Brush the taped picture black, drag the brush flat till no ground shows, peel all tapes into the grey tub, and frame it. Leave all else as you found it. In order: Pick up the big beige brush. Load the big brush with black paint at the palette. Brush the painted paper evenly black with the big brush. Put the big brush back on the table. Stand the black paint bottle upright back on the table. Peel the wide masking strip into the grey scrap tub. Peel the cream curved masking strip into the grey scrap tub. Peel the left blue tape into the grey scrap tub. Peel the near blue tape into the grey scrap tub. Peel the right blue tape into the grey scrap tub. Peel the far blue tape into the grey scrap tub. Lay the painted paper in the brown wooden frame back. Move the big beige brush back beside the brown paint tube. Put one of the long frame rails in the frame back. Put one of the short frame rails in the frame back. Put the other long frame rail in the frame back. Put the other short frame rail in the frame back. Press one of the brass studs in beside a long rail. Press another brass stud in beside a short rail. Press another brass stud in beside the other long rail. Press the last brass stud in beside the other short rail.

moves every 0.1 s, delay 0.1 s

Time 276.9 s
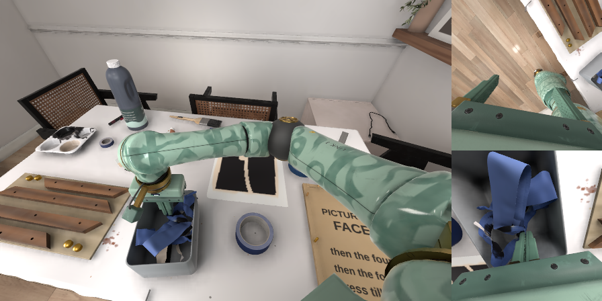C544 R462610313500600500400500500001e532559329 L373542241501600501588499547110e399479174 E471544

R500500500500500500525
hold
hold
hold
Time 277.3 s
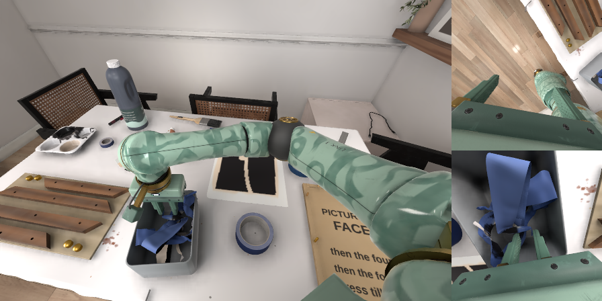C544 R461611313500600500400500500026e532559329 L373542241501600501588499547110e399479174 E471544

hold
hold
hold
hold
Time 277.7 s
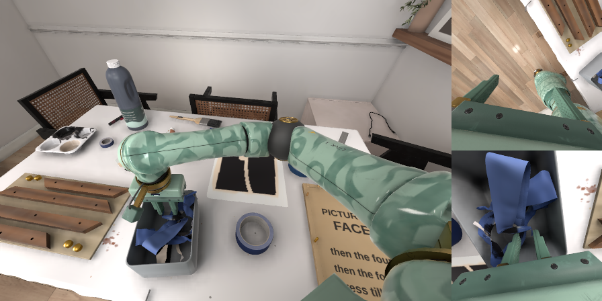C544 R461611313500600500400500500026e532559329 L373542241501600501588499547110e399479174 E471544

hold
hold
hold
hold
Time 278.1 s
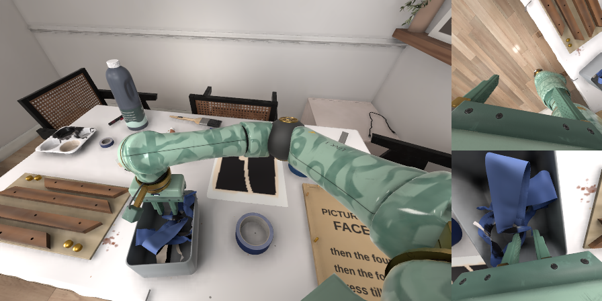C544 R461611313500600500400500500026e532559329 L373542241501600501588499547110e399479174 E471544

hold
hold
hold
hold
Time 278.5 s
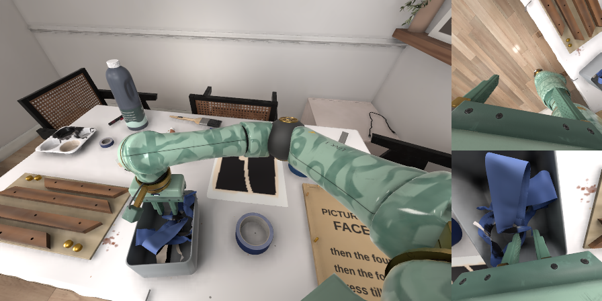C544 R461611313500600500400500500026e532559329 L373542241501600501588499547110e399479174 E471544

hold
hold
hold
hold
